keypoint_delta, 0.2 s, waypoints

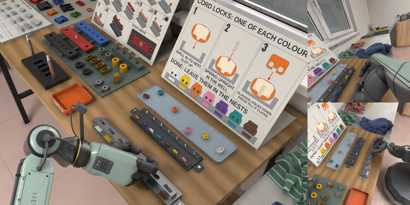R -28 666 488, 52 62 58, 74 0 -67, 11, tips 22 35 128, 23 78 131, 8 52 89, -13 48 80. Base. Camera 713, -1 70 72, 100 1 0

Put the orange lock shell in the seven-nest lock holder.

R534489517445524501461524509t500500500i500500500m500500499r500500500 B500500500
